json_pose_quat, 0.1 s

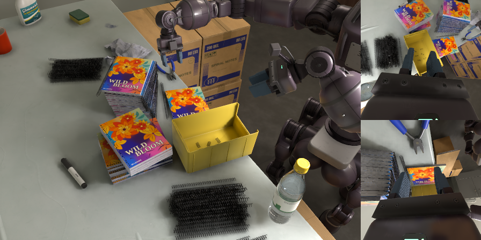R 513 -670 94, 16 35 -92, -90 43 0, 56. L 671 -195 339, 48 -67 -56, -82 -57 -2, 32. Camera 1334 124 939, -51 -46 -73, -68 73 1
{"right": {"position": [0.513, -0.670, 0.094], "rotation": [0.166, -0.524, 0.829, 0.106], "gripper": 0.056}, "left": {"position": [0.671, -0.195, 0.339], "rotation": [0.209, 0.781, -0.415, 0.417], "gripper": 0.032}}

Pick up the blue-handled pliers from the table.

{"right": {"position": [0.513, -0.670, 0.089], "gripper": 0.048}}
